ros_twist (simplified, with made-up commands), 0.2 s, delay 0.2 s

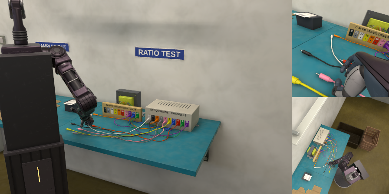R 213 -303 36, 34 28 -90, 63 -78 0, 9, tips 14 24 90, 14 55 91, 6 36 62, -8 34 55, -18 33 50. Base. Camera -1385 -18 724, 87 -40 -30, -42 -91 0

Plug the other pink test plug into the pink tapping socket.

twist: {linear: {x: 0.043, y: 0.028, z: -0.036}, angular: {x: 0.00, y: 0.00, z: 0.00}}
gripper: {position: 0.009}
thumb: {thumb_x: 0.000, thumb_y: 0.000, thumb_z: 0.000}
index: {index_x: 0.000, index_y: 0.000, index_z: 0.000}
middle: {middle_x: 0.000, middle_y: 0.000, middle_z: 0.000}
ring: {ring_x: 0.000, ring_y: 0.000, ring_z: 0.000}
little: {little_x: 0.000, little_y: 0.000, little_z: 0.000}
cmd_vel: {linear: {x: 0.000, y: 0.000}, angular: {z: 0.00}}
